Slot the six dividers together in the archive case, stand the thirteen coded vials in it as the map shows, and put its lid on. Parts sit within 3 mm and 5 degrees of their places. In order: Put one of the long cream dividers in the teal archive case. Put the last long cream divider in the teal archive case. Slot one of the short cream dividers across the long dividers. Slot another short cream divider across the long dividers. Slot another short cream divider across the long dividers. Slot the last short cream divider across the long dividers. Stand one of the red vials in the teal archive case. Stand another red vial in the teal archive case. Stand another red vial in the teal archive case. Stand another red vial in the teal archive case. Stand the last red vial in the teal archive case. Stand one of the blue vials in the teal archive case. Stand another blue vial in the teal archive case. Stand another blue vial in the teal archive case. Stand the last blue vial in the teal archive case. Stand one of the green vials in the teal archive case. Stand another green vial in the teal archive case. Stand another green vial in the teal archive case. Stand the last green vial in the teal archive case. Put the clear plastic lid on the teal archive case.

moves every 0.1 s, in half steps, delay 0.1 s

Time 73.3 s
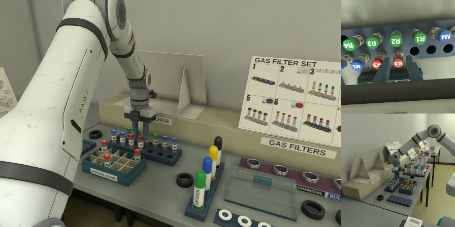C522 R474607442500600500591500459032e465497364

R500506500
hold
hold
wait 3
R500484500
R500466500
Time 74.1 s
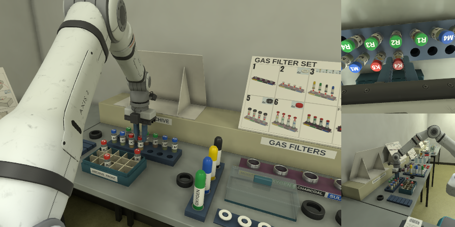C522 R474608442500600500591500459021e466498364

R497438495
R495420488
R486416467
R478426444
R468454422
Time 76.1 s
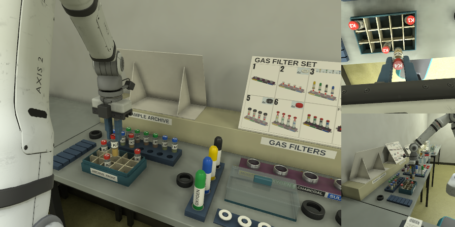C522 R459587405500600500591500460021e458471330

R501584502
R500586500
R500568500
R500544500
R500522500
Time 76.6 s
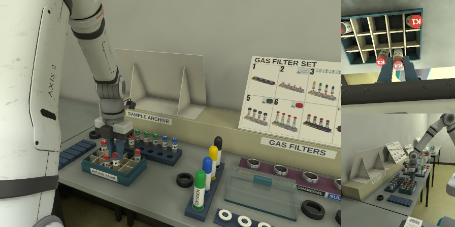C522 R459605405500600500591500460021e458477342

R501512498500500500510
R500504500500500500506
hold
hold
hold
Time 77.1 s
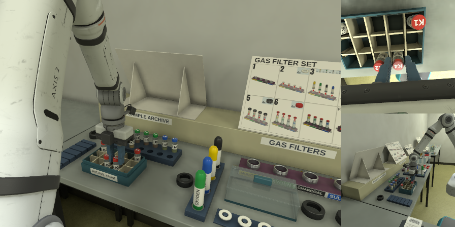C522 R459608405500600500591500460027e458479344

hold
R500480500
R501460502500500500505
R502436517
R504428537
R509448573
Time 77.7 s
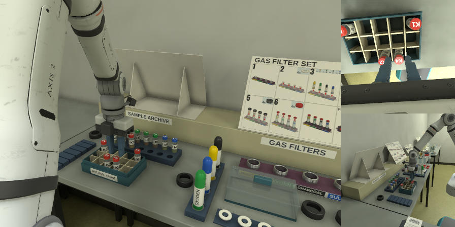C522 R459599407500600500591500460032e458476340

R513480601
R517504619
R517510619500502500500
R515514610
R512520599
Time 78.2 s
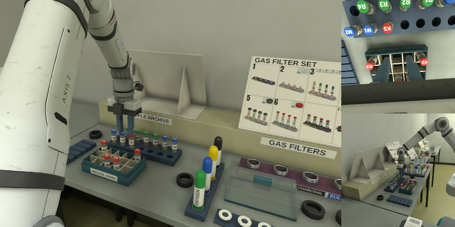C522 R463595433500600499591500459032e459485352

R509522571
R505520541
R502512515
R499508504
R499504502
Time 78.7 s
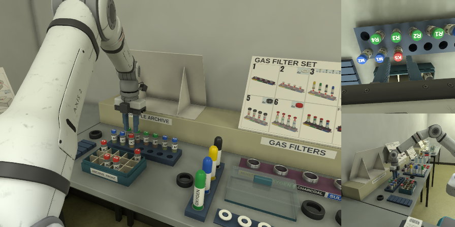C522 R464600446500600500591500459032e461497364

hold
hold
hold
R501518498
R501536498
R500540500
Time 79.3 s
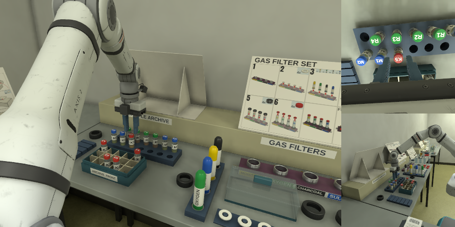C522 R464603446500600500591500459032e461498365

R500528500500500500468
R501514498
R501506498
R500502500
hold
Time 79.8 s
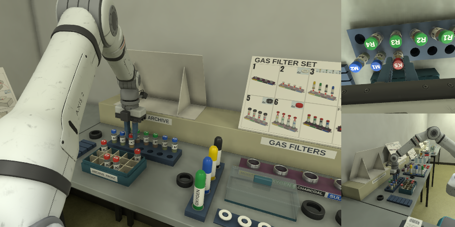C522 R464608446500600500591500459021e461500367

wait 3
R500486500
R500466500
R497434497
R493414490
R479412469
R463428446
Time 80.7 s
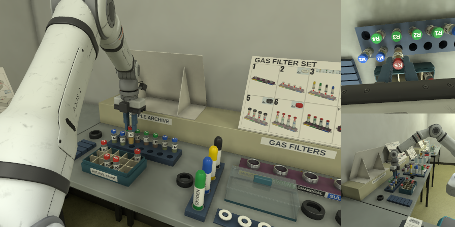C522 R464596446500600500591500459021e460495362

R448458425
R442484416
R442500417
R448500425
R463500446
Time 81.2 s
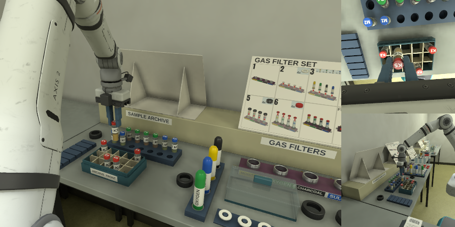C522 R452587428500600500591500459021e455481347

R479500469
R491500487
R495500495
hold
hold
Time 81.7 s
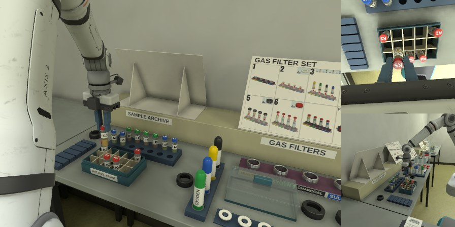C522 R446587420500600500591500459021e453477342

hold
R500528500
R500558500
R500582500
R500584500
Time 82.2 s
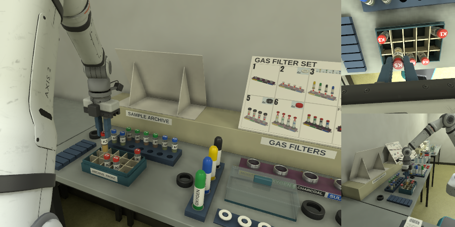C522 R446592420500600500591500459021e452479344

R500568500
R500544500
R500522500
R501510498500500500510
R500502500500500500506
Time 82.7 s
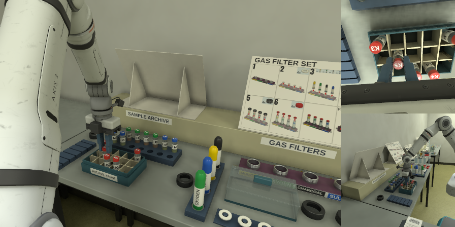C522 R446607420500600500591500459021e452485352

R500500500
hold
hold
hold
R500486500
R499468502500500500505
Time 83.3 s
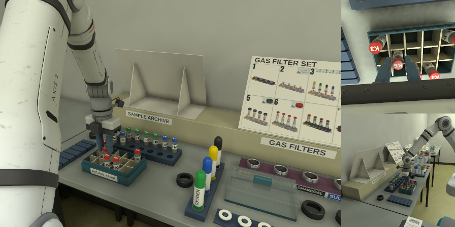C522 R446608420500600500591500459027e452485352

R503444511
R509434527
R517448557
R523472583
R527494599
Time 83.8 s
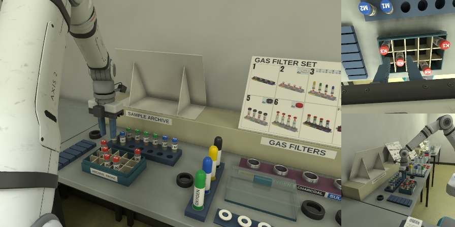C522 R448595428500600500591500459032e453483350

R528506599
R526516584
R521524568
R511524543
R505518520
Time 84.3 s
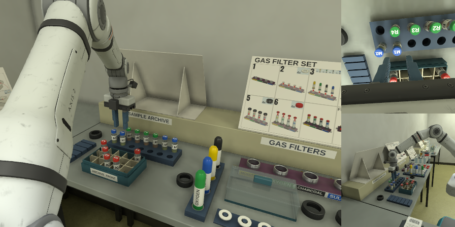C522 R455598450500600499591500459032e456498365

R501510504
R500504500
R500502500
hold
hold
R500520500
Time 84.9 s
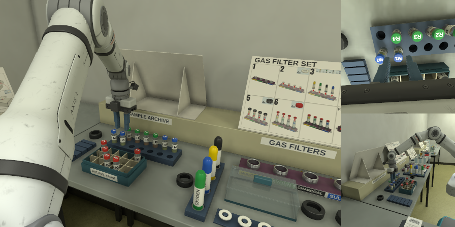C522 R455600451500600500591500459032e456501367

R500538500
R501542498
R501526498500500500468
R500512500
R498506499
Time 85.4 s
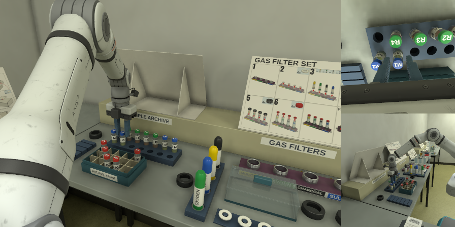C522 R455607451500600500591500459032e456503369

hold
hold
R500500500
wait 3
R500482500
R500462500
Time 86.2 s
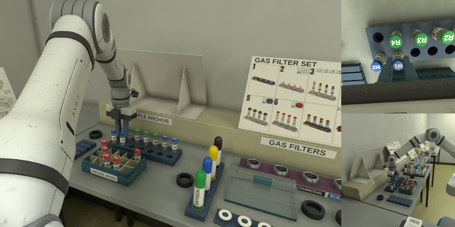C522 R455608451500600500591500459021e456504369

R499430496
R497410487
R490412460
R484434431
R478464413
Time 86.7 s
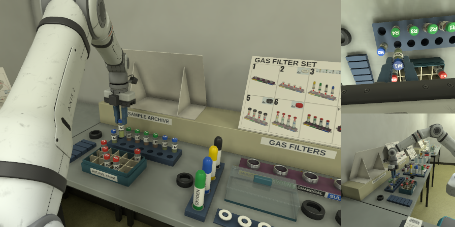C522 R454591448500600500591500459021e456495362

R479486411
R486500432
R491502456
R495500480
R496500491
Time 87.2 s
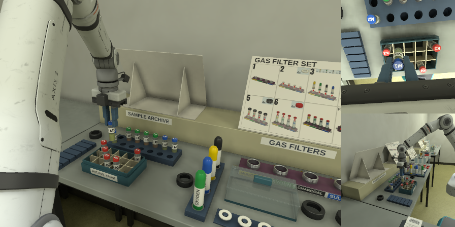C522 R450587429500600500591500459021e454482348

hold
R500500500
hold
hold
R502528501
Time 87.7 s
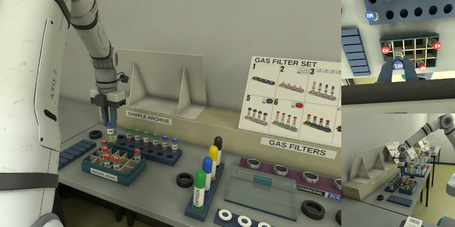C522 R449587428500600500591500459021e454481348

R501558502
R501584502
R501584502
R500566500
R500542500
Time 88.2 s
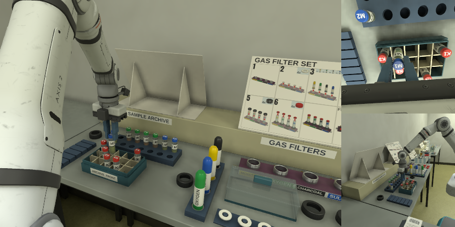C522 R450601429500600500591500459021e454487354

R500522500
R500510500502500501510
R500504500500500500506
hold
hold
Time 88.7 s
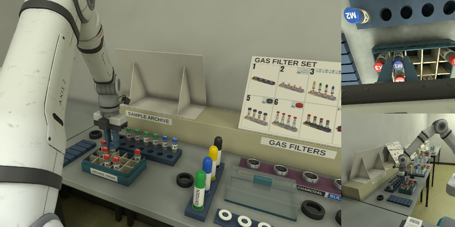C522 R450608429500600500591500459024e454489357

hold
hold
R500484500
R500466500500500500505
R499440504
R496426515
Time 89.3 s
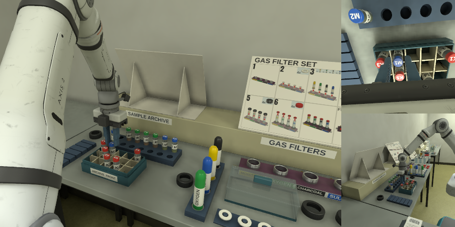C522 R450605429500600500591500459027e454488356

R492432543
R488452572
R485484591
R484508595
R486530581
